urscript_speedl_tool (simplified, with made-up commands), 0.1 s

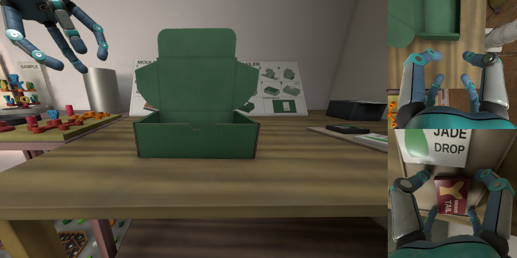R 474 108 210, 1 100 -2, 92 -1 -40, 94, tips 0 -54 123, 54 0 123, 0 53 123, -54 0 123. L -189 -51 239, 47 89 1, 62 -32 -71, 50, tips 0 32 123, 32 0 123, 0 -32 123, -32 0 123. Base. Head 0 17. Camera 126, 0 30 96, 100 0 0

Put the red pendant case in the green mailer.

right: speedl(in_tool([0.000, 0.000, 0.000, 0.00, 0.00, 0.00]), a=5)
right: rq_move(110)
right: set_thumb([0.000, 0.039, 0.000])
right: set_index([-0.044, 0.000, 0.000])
right: set_middle([0.000, -0.041, 0.000])
right: set_ring([0.040, 0.000, 0.000])
left: speedl(in_tool([0.000, 0.000, 0.000, 0.00, 0.00, 0.00]), a=5)
left: rq_move(154)
left: set_thumb([0.000, 0.000, 0.000])
left: set_index([0.000, 0.000, 0.000])
left: set_middle([0.000, 0.000, 0.000])
left: set_ring([0.000, 0.000, 0.000])
set_base([0.000, 0.000, 0.00])
set_head([0.00, 0.00])
